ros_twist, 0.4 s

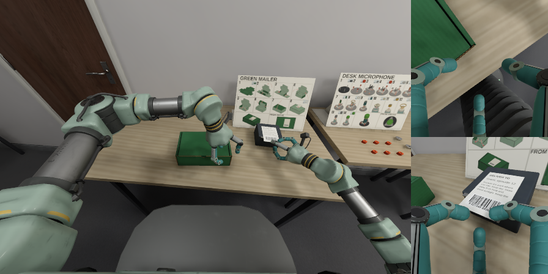R 559 -334 878, 85 44 -30, 18 -76 -62, 30, tips 0 -23 133, 20 11 133, -20 12 133. L 445 -78 945, 2 -34 -94, -9 -94 34, 70, tips 0 43 146, 38 -22 145, -37 -22 145. Base. Head 1 45. Camera 107 -2 1377, 70 1 -71, 1 -100 0

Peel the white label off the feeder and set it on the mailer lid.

right_twist: {linear: {x: 0.027, y: 0.016, z: -0.005}, angular: {x: 0.00, y: 0.00, z: 0.00}}
right_gripper: {position: 0.018}
right_thumb: {thumb_x: 0.000, thumb_y: 0.017, thumb_z: 0.000}
right_index: {index_x: -0.016, index_y: -0.010, index_z: 0.000}
right_middle: {middle_x: 0.014, middle_y: -0.010, middle_z: 0.000}
left_twist: {linear: {x: 0.000, y: 0.000, z: 0.000}, angular: {x: 0.00, y: 0.00, z: 0.00}}
left_gripper: {position: 0.070}
left_thumb: {thumb_x: 0.000, thumb_y: 0.000, thumb_z: 0.000}
left_index: {index_x: 0.000, index_y: 0.000, index_z: 0.000}
left_middle: {middle_x: 0.000, middle_y: 0.000, middle_z: 0.000}
cmd_vel: {linear: {x: 0.000, y: 0.000}, angular: {z: 0.000}}
head: {pan: 0.00, tilt: 0.00}
